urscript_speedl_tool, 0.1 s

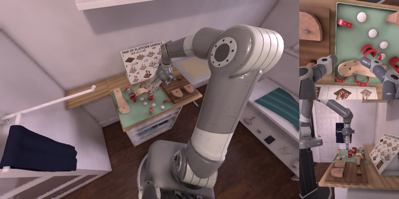R 96 601 550, -3 100 -1, -87 -3 -49, 50, tips 0 -38 176, 30 124 157, 0 35 178, -30 122 159. Camera 757, 0 82 57, 100 0 0

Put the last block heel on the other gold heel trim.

speedl(in_tool([0.150, 0.245, 0.068, -0.03, -0.01, -0.09]), a=5)
rq_move(171)
set_thumb([0.000, 0.000, 0.000])
set_index([0.000, 0.000, 0.000])
set_middle([0.000, 0.000, 0.000])
set_ring([0.000, 0.000, 0.000])
